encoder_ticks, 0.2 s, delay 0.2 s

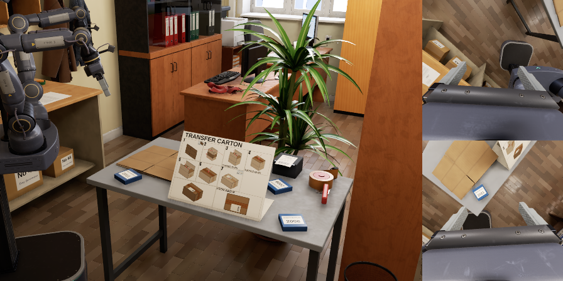R joints -4 -6 -4 90 -19 75 -3, 413 -332 468, 34 1 -94, 0 -100 -1, 110. L joints 11 -5 -2 81 -20 98 -17, 326 400 474, 0 0 -100, 0 -100 0, 110. Torso joints 562. Base. Camera 350 -2074 932, 26 89 -37, 96 -27 2
2007,1982,2003,3069,1828,2906,2018,110,2168,1991,2020,2975,1821,3167,1857,110,562,0,0,2048

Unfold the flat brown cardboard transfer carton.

2007,1982,2002,3069,1828,2906,2017,110,2167,1991,2021,2974,1821,3168,1858,110,562,71,80,1992
